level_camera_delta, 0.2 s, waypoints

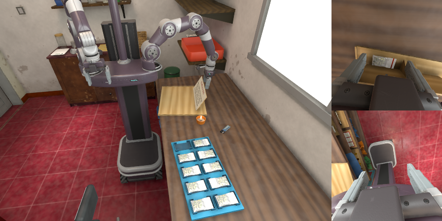R -375 461 866, 0 100 0, -99 0 -10, 94. L 275 696 1214, -12 99 1, -4 0 -100, 94. Base. Camera 785, -3 61 79, 100 4 0

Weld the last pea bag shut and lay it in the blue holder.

R500500500 L488528501501500517501 B500500500
